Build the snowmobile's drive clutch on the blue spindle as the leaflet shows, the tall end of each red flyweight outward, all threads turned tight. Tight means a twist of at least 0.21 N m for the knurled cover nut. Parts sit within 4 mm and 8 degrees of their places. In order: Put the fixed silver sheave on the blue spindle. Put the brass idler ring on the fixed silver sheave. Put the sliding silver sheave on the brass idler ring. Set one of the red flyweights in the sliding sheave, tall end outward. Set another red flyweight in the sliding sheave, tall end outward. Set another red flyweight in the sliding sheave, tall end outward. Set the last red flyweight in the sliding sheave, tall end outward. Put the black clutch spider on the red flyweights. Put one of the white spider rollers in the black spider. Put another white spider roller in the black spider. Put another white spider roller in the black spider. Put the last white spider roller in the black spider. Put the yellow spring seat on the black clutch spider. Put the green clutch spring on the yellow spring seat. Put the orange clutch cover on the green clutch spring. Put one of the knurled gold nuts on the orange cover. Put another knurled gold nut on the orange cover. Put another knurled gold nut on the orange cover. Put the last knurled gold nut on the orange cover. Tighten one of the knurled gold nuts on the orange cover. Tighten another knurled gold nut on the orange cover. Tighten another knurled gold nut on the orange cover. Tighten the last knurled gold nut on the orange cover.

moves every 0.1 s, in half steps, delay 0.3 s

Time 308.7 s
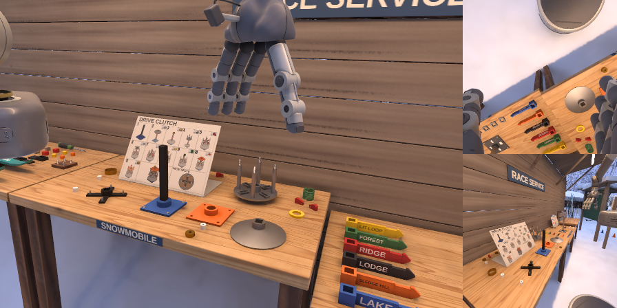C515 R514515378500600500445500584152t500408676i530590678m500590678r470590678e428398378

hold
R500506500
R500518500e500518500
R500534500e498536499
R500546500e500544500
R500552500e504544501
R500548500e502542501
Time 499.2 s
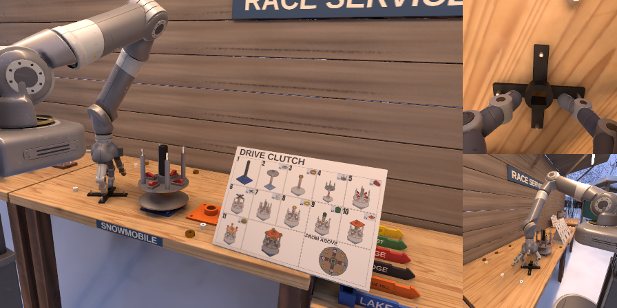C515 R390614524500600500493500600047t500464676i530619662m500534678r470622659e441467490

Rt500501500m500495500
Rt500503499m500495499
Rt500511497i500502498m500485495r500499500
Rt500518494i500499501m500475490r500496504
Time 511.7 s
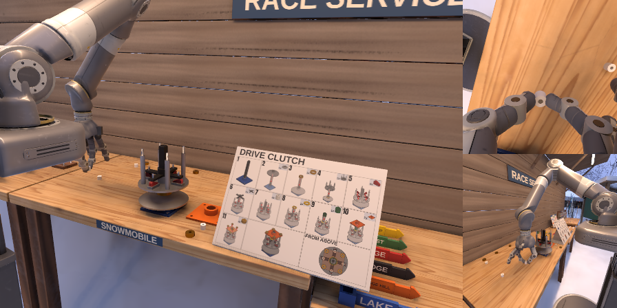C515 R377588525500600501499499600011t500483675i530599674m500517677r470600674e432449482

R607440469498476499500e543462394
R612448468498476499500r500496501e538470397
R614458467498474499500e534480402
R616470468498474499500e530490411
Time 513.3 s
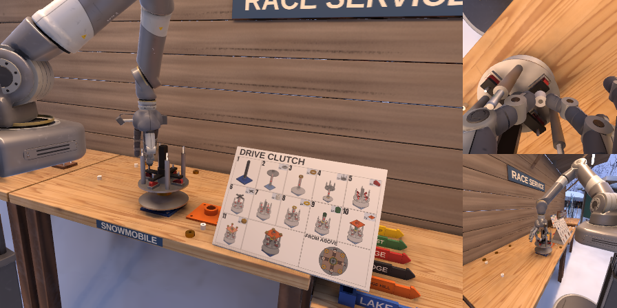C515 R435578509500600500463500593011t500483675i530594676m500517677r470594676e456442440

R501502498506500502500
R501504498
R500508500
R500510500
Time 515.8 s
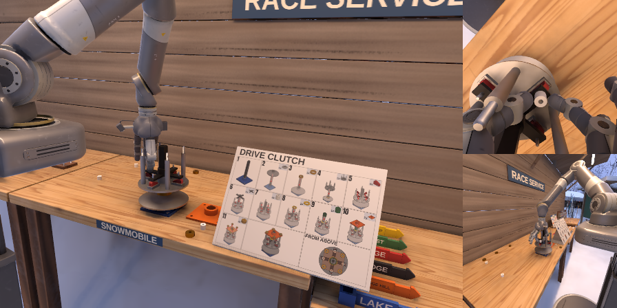C515 R435584509499600502463498593029t500473675i530603672m500526677r470603672e458444441

R500436500t500501500i500507494e477468464
R497432503500502500500e474468465
R490434511500504500500r500502498e474470478
R463456531498516499500i500501499e477482517
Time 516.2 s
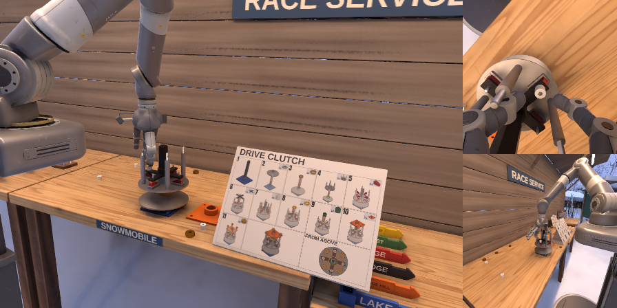C515 R435574508499600503463497593037t500468676i530622659m500529678r470621659e454438434

R435480555498528499500e483498558
R419504570497530501500e493518585
R414520573499528502500e490526597
R414532573500526500500e482530602
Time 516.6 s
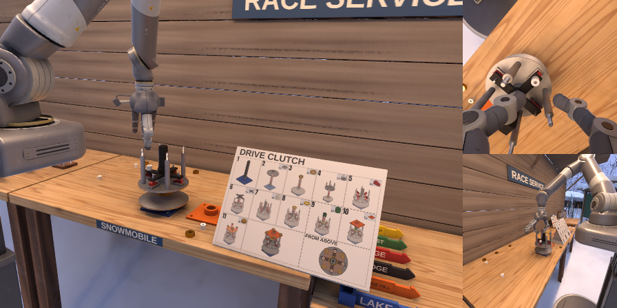C515 R429562513500600502471498596037t500469676i530624657m500529678r470624657e449434437

R412538572500522500500e476536606
R409546573502522501500e470542606
R409554575502522501500e463550608
R411562574502522501500e457560606
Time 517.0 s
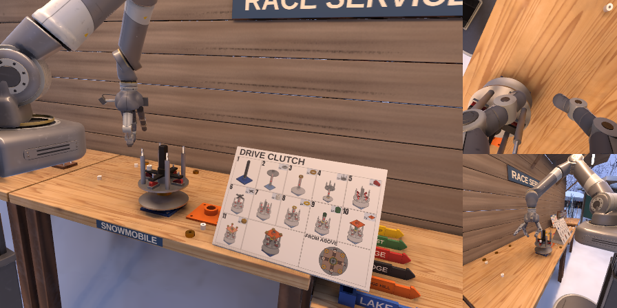C515 R410567529500600501492499600037t500469676i530624657m500529678r470624657e445441461

R413566575502522501500e451564599
R414572573502524501500e446570595
R417578570502526501500e442576588
R423582566502526501500e440578576
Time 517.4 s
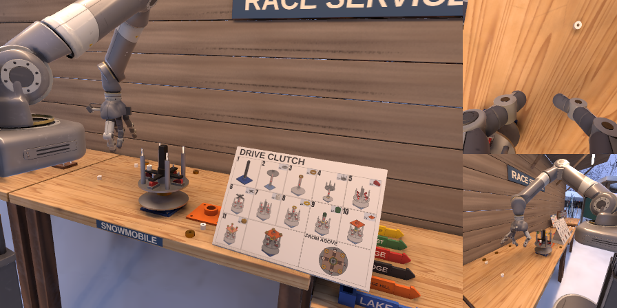C515 R387582548500600500512500599037t500469676i530624657m500529678r470624657e435454485

R431586560504526499500e442582566
R449582545504522499500
R474568525504512501500
R492544510504504501500
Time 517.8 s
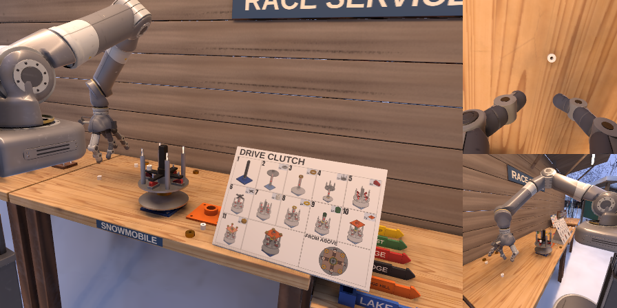C515 R371598561500600499530501595037t500469676i530624657m500529678r470624657e421473503

R501518503502502501500
hold
hold
hold
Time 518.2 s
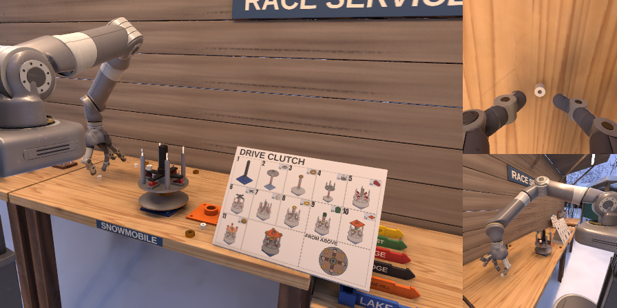C515 R366611565500600499538500592037t500469676i530624657m500529678r470624657e417481507

hold
R501512498t500504500m500496500
R501522498t500505500m500495500
R503524499t500505500m500495500
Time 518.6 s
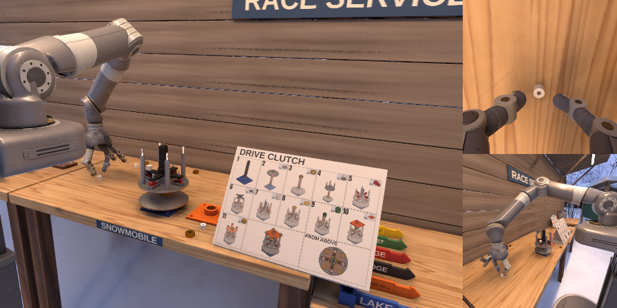C515 R366610566500600500538500592037t500469676i530624657m500529678r470624657e417481507

R502522501t500505500m500495500
R500518500t500505500m500495500
R500510500t500505500m500495500
Rt500505500m500495500
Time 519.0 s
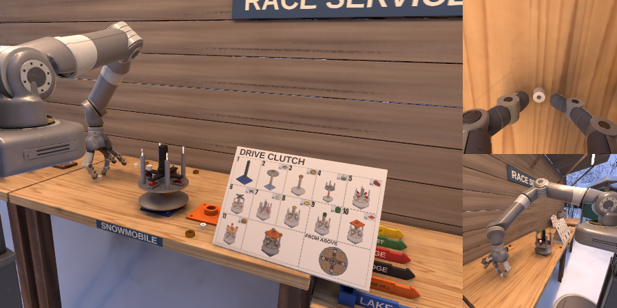C515 R366615566500600500538500592026t500474676i530624657m500523678r470624657e417484508

Rt500505500m500495500
R500500500t500505500m500495500
Rt500501500m500497499
Rt500505498i500496503m500491496r500497503
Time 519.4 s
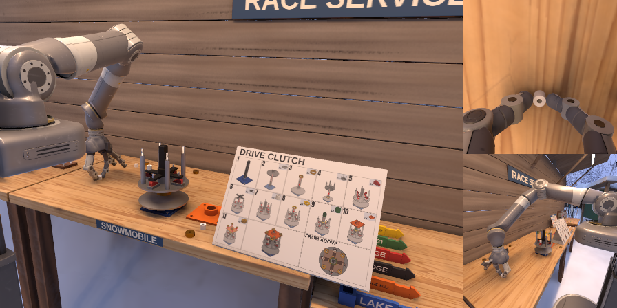C515 R366617566500600500538500592015t500479676i530624657m500518678r470624657e416485509

R501498498t500509496i500493506m500484493r500494505
R501478496t500511495i500492506m500483492r500493506
R507454492t500511496i500492506m500483493r500492506
R521432471i500492506r500492506e534444470
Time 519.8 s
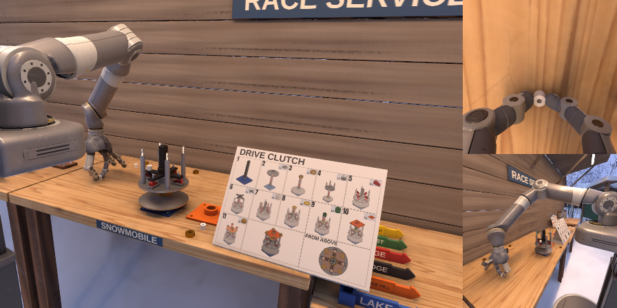C515 R366617565500600500538500592012t500481676i530621660m500516678r470622659e416484509

R537420450i500492505r500492505
R554414434499502502500i500492505r500492505
R563416427499504502500i500492505r500492505
R570418424498510499500i500492505r500492505
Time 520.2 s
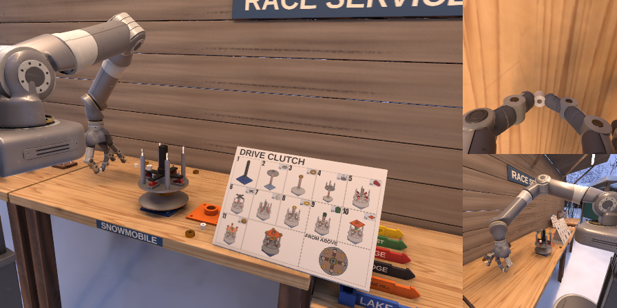C515 R370603559500600501538499592011t500481675i530611667m500516677r470612666e423472502

R574422425498516499500i500492504r500492505e549420412
R578426426497520501500i500491504r500492504e548428405
R582428426497522501500r500492504e537432399
R584430428496522501500e528436393
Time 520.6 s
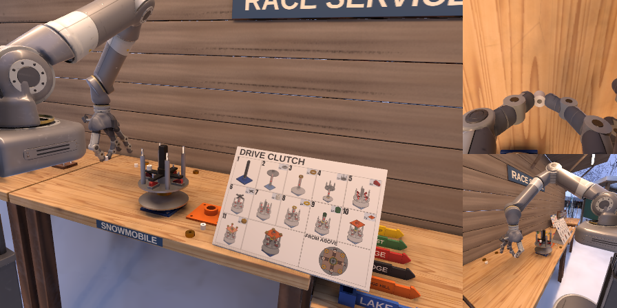C515 R385584543500600502545498589011t500481675i530601673m500516677r470602672e434452484

R587434430496522501500e521440390
R591440431498522499500e514446390
R594444434498520499500
R595448437497522501500
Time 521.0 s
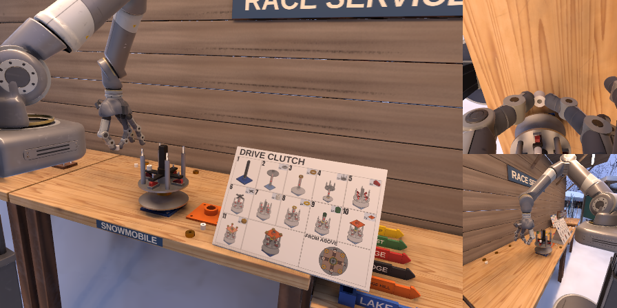C515 R404569527500600501559499581011t500481675i530595676m500516677r470595676e441437460

R598454440497524501500e471456411
R604460442497524501500
R609468442498526499500
R616484444498528499500
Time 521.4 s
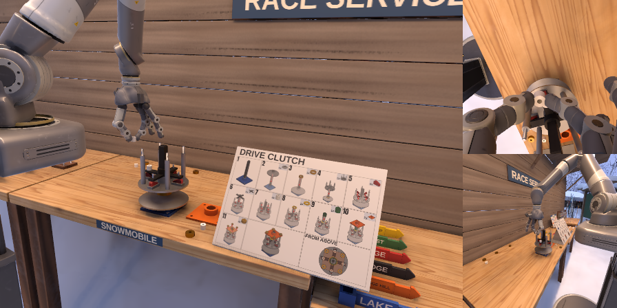C515 R425558513500600501571499570011t500481675i530595676m500516677r470595676e438426437

R617500449498530499500e517506459
R602528460498532499500
R583556471498530499500
R554578486498522499500
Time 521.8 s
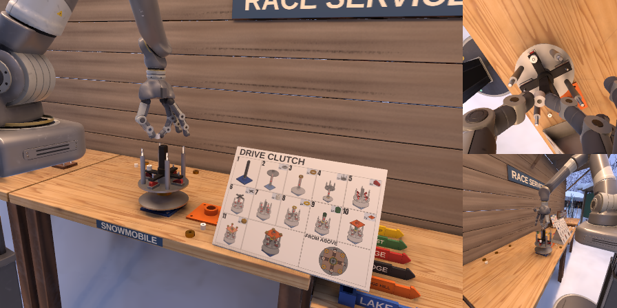C515 R450553501500600501585500553011t500481675i530595676m500516677r470595676e437424424

R525592494501512498500
R508584501e546540532
R499564502e535534528
R497538501
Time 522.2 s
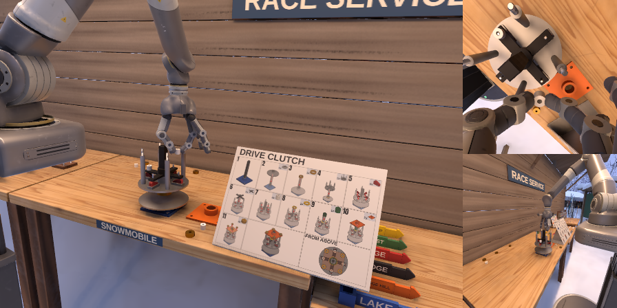C515 R463570497499600500593501538011t500481675i530595676m500516677r470595676e449432427

hold
hold
R498500499
hold
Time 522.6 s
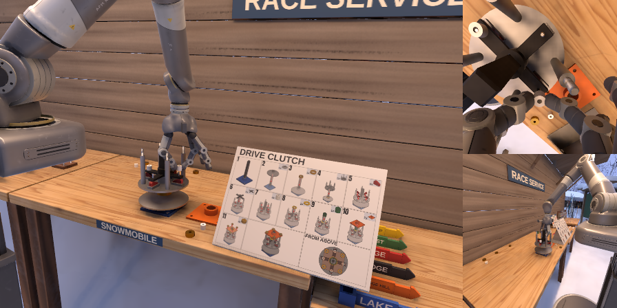C515 R463579497500600500593500538011t500481675i530595676m500516677r470595676e454437431

hold
R498500499499500497500
R498502499
R497506501501500498500
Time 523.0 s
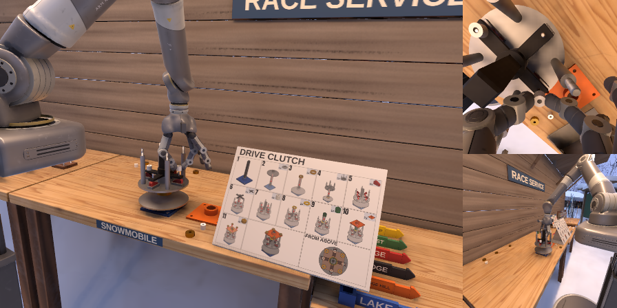C515 R463579497500600501593500538011t500481675i530595676m500516677r470595676e454437431

R499508502
R500508500
R500510500
R500510500
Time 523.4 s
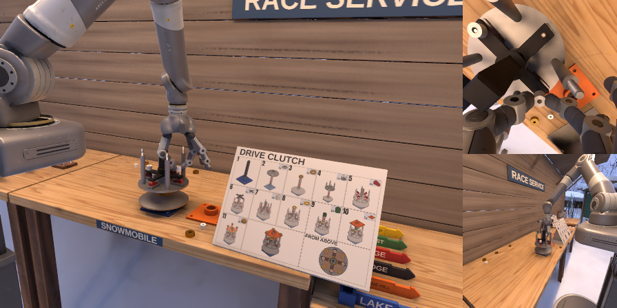C515 R463580497501600500593499538011t500481675i530595676m500516677r470595676e453437432

R500510500
R500510500
R500510500
R500508500
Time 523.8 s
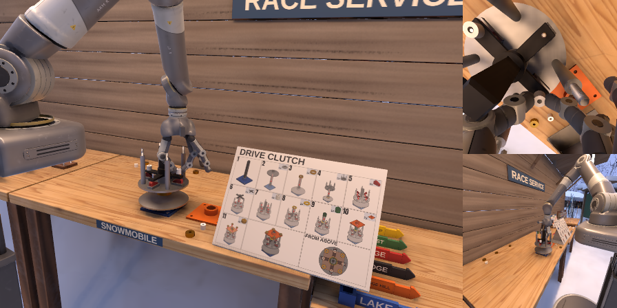C515 R463582497501600500593499538011t500481675i530595676m500516677r470595676e454438433

hold
hold
hold
hold
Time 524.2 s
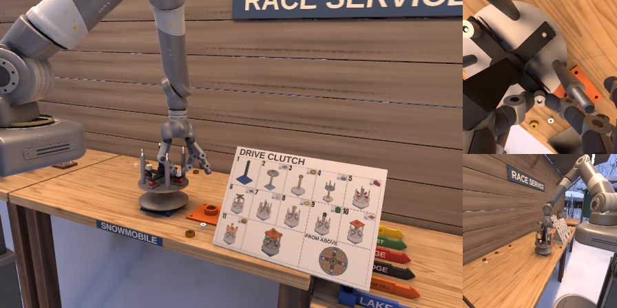C515 R463584497501600501593499538011t500481675i530595676m500516677r470595676e455438434

hold
Rt500507497m500489496
R500504500t500502499m500497499
Rt500499500m500501500
R500502500t500497500m500502499
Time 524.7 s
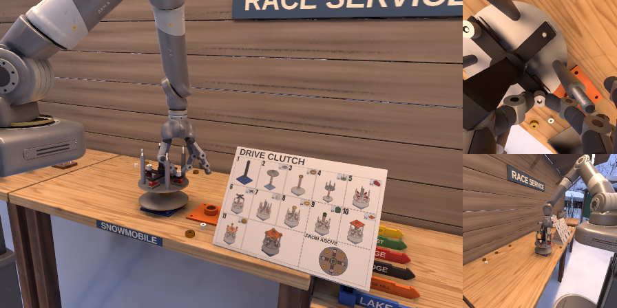C515 R463584497501600501593499538011t500481675i530595676m500516678r470595676e455438434

Rt500496500m500502499
Rt500493501i500504498m500505500r500504498
Rt500487501i500516491m500510500r500516492
R501498498t500485501i500520489r500517491
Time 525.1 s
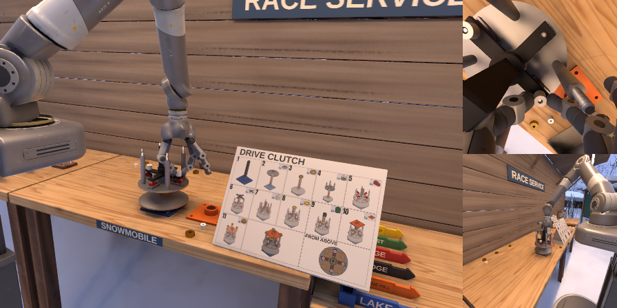C515 R463584497501600501593499538015t500480675i530595676m500519677r470595676e455439434

R501482498t500491501i500516490m500506501r500516490
R500462500t500498500i500514490r500512491
R498448499i500510493r500511491
R500440500t500502500i500507495r500509493e473472469
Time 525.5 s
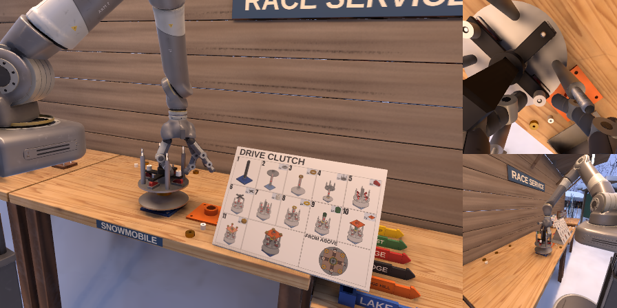C515 R463582497501600500593499538037t500467676i530613666m500528678r470612667e454438433

R499426502i500503497e466470464
R499416504e457464467
R487414519501504503500i500501499r500501499e456466480
R473424539501508503500i500505496e461474496
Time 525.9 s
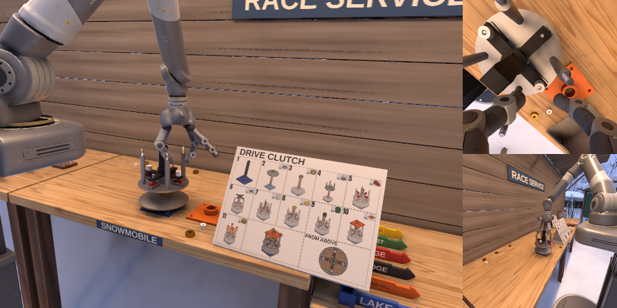C515 R463569497502600501593498538037t500468676i530624658m500529679r470624658e447431427

R455450565503512503500i500505496e477488522
R438476588505514504500e495502543
R429502600506514502500e510514561
R427520601506514502500e516522574
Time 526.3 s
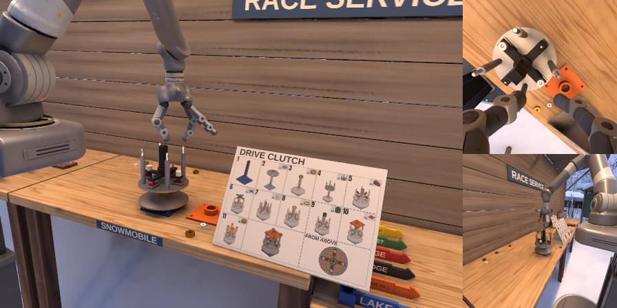C515 R457553505501600503595498532037t500469676i530625657m500529679r470625657e439425426

R429532600508512503500e515530582
R430540598508512503500e511534587
R430546598506510500500e505540591
R433548597506510500500e498544593
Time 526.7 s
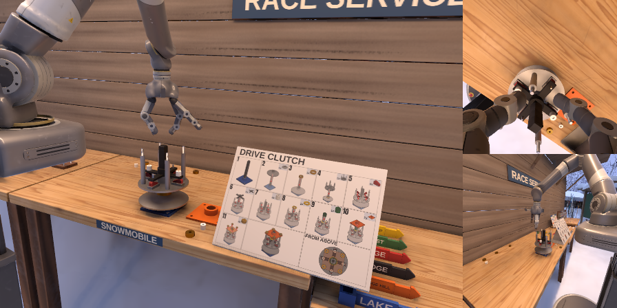C515 R441556527499600506597499522037t500469676i530623658m500529679r470625657e441430443

R435550597506510500500e492546593
R435552596506510500500e485550593
R435556596508510501500
R437558596508510501500
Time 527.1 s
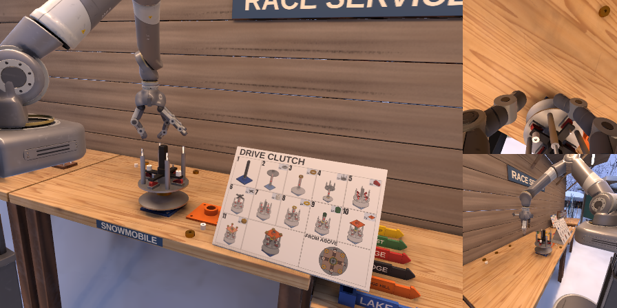C515 R426566549499600509599500514037t500469676i530623658m500529679r470625657e441440464

R440560595506508500500
R442562594506510500500e464570582
R444564595509510499500e461574577
R444564595509510499500
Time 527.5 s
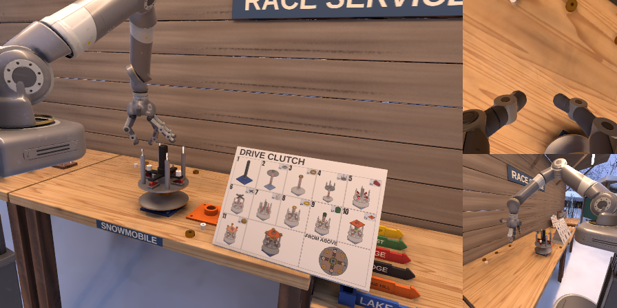C515 R411579570499599513600500507037t500469676i530623658m500529679r470625657e434453484

R448566596509512499500
R452568595509512499500
R460570592508510501500
R471568585506510500500
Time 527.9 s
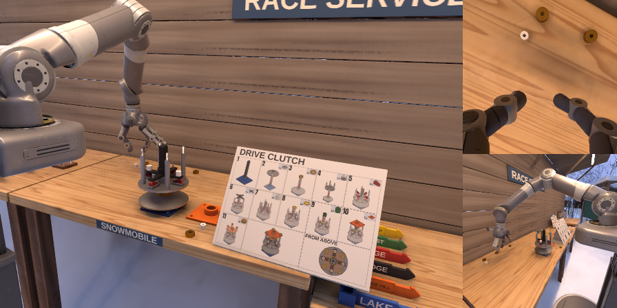C515 R399594591500599516600500498037t500469676i530623658m500529679r470625657e424471501

R486556567
R498542546505502498500
R506520525
R505504508
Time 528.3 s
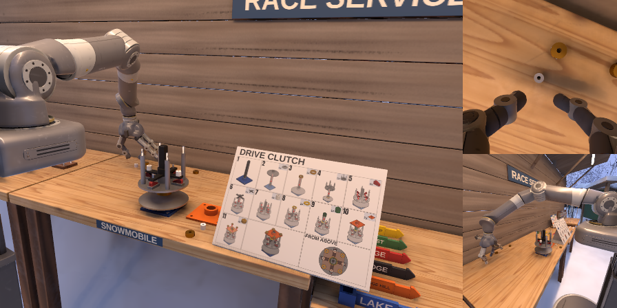C515 R391608609501598518600500491037t500469676i530623658m500529679r470625657e411493512

R506498502
hold
hold
hold
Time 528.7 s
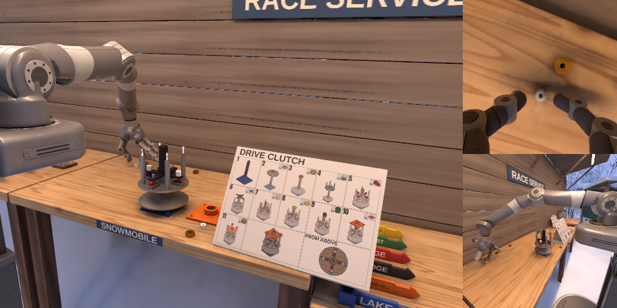C515 R392611613502598520600500491037t500469676i530623658m500529679r470625657e409497513

hold
R502500501
R502500501
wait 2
R501510498t500505500m500494499
R501520498
R501524498m500494500
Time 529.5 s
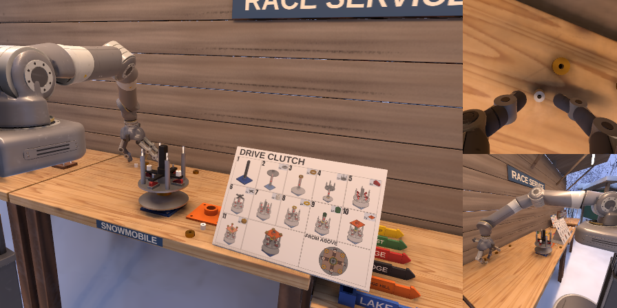C515 R392611613502598521600500491037t500469676i530623658m500529679r470625657e409497513

R500522500t500505500m500495500
R500516500m500496500
R500508500t500504500m500495500e510512497
R501504498t500504500m500495500e509508499
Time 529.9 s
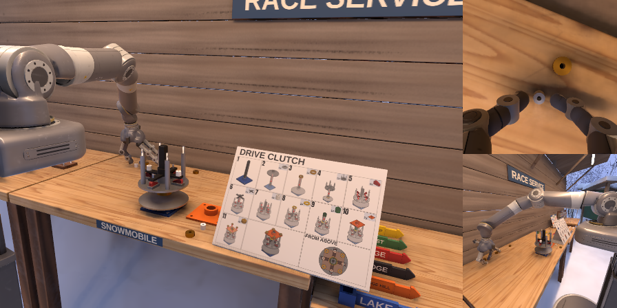C515 R392615612502598521600500491026t500473676i530623658m500523678r470625657e408501513

Rt500504500m500495500e505502498
R500502500t500504500m500495500
Rt500499500m500499500
Rt500504498i500500499m500493497r500498502
